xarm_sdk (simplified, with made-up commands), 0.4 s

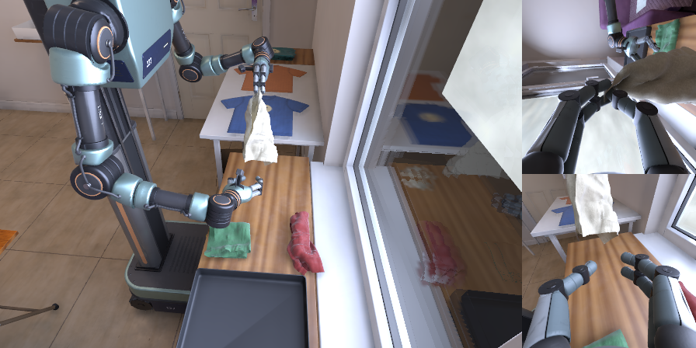R 396 -110 171, 24 91 -34, 97 -25 0, 34, tips 0 -26 146, 12 25 146, -12 25 146. L 410 95 397, 3 -97 -25, 5 25 -97, 0, tips 0 2 145, 12 -5 147, -12 -2 146. Base. Camera 488 -839 846, -6 75 -66, 100 8 1
right.set_servo_cartesian([396.1, -110.3, 170.6, -179.7, -69.9, 75.1])
right.set_gripper_position(229)
right.move_thumb(0.0, -26.3, 145.7)
right.move_index(11.5, 24.6, 146.4)
right.move_middle(-11.5, 24.8, 146.3)
left.set_servo_cartesian([409.9, 95.2, 397.1, -104.4, 3.3, -179.1])
left.set_gripper_position(0)
left.move_thumb(0.0, 2.0, 145.3)
left.move_index(11.5, -4.6, 146.6)
left.move_middle(-11.5, -1.9, 146.3)
base.move(0.0, 0.0, 0.0)

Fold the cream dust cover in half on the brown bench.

right.set_servo_cartesian([396.0, -110.4, 170.7, -179.7, -69.9, 75.1])
right.set_gripper_position(230)
right.move_thumb(0.0, -26.6, 145.7)
right.move_index(11.5, 25.0, 146.5)
right.move_middle(-11.5, 25.2, 146.3)
left.set_servo_cartesian([409.4, 100.3, 393.5, -112.5, -2.1, -174.4])
left.move_thumb(0.0, -23.9, 127.9)
left.move_index(11.5, 15.8, 135.6)
left.move_middle(-11.5, 17.8, 134.7)
